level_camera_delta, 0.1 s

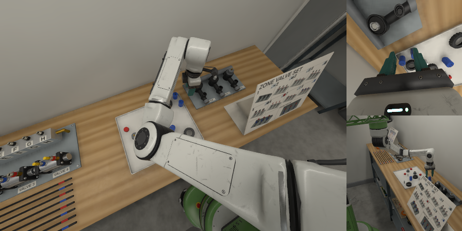R 86 511 355, 0 100 1, 14 1 -99, 46. Base. Head -28 68. Camera 629, 0 93 37, 100 0 0

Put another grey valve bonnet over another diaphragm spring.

R451500470500500500500 B500500500 E500499
